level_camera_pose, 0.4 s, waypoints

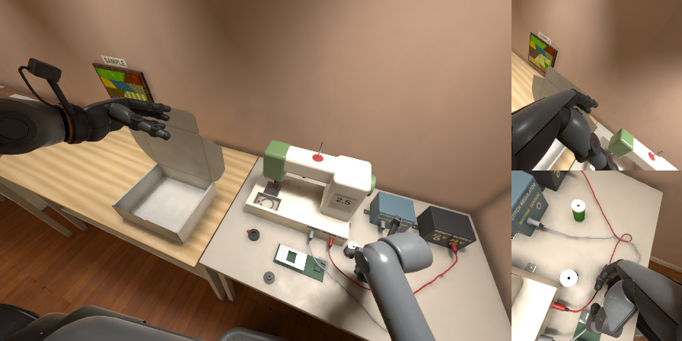R 290 628 221, -47 75 47, 62 66 -43, 12, tips 17 26 108, 26 67 109, 6 44 75, -13 40 67. L -200 246 375, 85 47 23, 33 -15 -93, 96, tips 17 13 122, 29 -106 123, 6 -107 125, -18 -107 121. Base. Camera 721, 0 73 69, 100 0 0
R573657305453575547562566457012t500500500i500500500m500500500r500500500 L450561344585547523533485407096t500500500i500500500m500500500r500500500 B500500500

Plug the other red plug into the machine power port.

R579647294444575535570566472013t500499500i500501500
